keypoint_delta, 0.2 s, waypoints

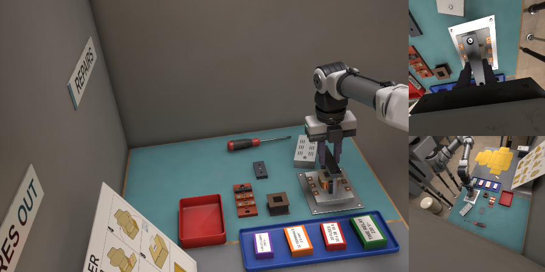R 228 681 915, 0 100 0, 100 0 6, 26. Base. Camera 785, -7 53 84, 99 13 0

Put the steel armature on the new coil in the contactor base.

R500505500506500500494500500 B500500500
